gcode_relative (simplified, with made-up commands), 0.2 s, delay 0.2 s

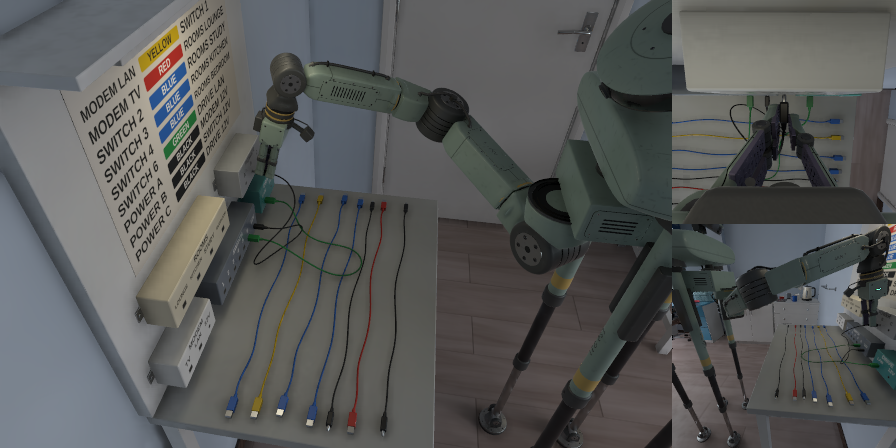R 847 -153 225, 28 0 -96, 0 -100 0, 11. Base. Camera 530 758 894, 12 -74 -67, -99 -16 0

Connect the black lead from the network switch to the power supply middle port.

G91 G1 X4.7 Y0.3 Z0.0 A0.0 B0.0 C0.0 S0.0
